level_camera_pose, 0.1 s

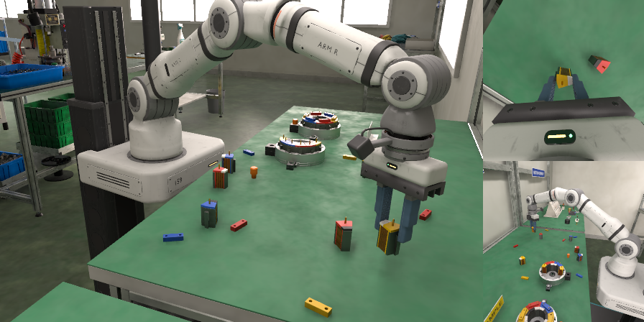R 236 316 558, 0 100 0, -53 0 85, 33. Base. Camera 389, 0 35 94, 100 -1 0
R559579389500600500447500585033 B500500500

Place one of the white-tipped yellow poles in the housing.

R558569404500600500440500580000
